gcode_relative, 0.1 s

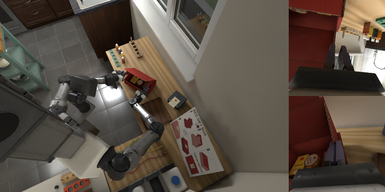R 631 1 96, 100 -7 -2, -7 -100 -7, 2. L 613 233 150, 84 -2 -54, 4 100 2, 13. Base. Camera 114 -374 1333, 33 26 -91, 57 -82 -3

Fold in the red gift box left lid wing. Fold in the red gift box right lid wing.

T1 G91 G1 X0.0 Y0.0 Z0.0 A0.0 B0.0 C0.0 S0.0
T2 G91 G1 X0.6 Y6.8 Z10.5 A1.9 B1.5 C-2.7 S12.5
